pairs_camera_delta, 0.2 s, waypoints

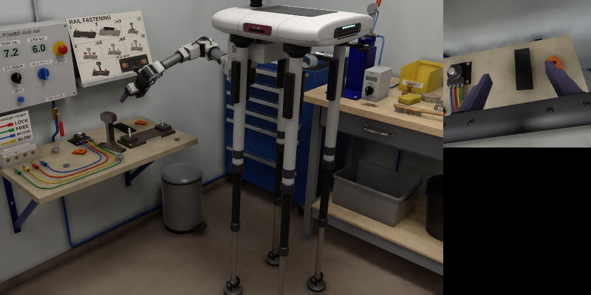R -456 -247 2259, -55 44 72, 66 -31 69, 86. Base. Camera 880, 0 -91 -41

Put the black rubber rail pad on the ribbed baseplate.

position x=-24 y=+32 z=+38 rotation rx=-0.4 ry=+1.7 rz=+0.5 | base forward=+0 left=+0 turn_left=+0.0
